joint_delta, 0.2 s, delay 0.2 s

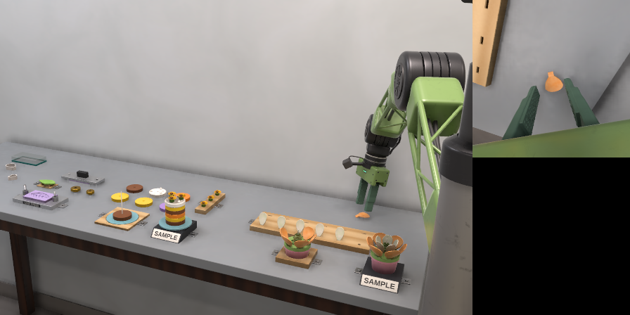R joints 14 55 70 9 59 -113, 1020 -211 34, -2 15 -99, 100 7 -1, 46. Torso joints 571. Base. Camera -390 433 695, 93 -16 -32, -17 -99 2

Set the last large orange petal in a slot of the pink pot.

R502507496505496490500 B500500500
